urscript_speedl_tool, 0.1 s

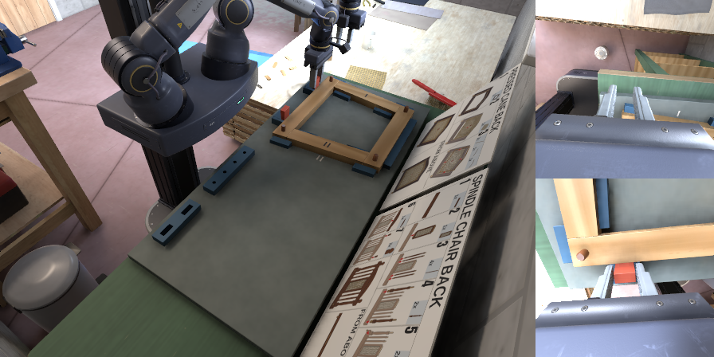R 162 652 1042, 0 100 0, -55 0 -84, 34. L 268 600 1195, 0 100 0, 84 0 -55, 26. Base. Camera 719, 0 74 67, 100 0 0

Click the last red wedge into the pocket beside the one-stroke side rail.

speedl(in_tool([0.000, 0.000, 0.000, 0.00, 0.00, 0.00]), a=5) # right
rq_move(158) # right
speedl(in_tool([0.000, 0.000, 0.000, 0.00, 0.00, 0.00]), a=5) # left
rq_move(196) # left
set_base([0.000, 0.000, 0.00])
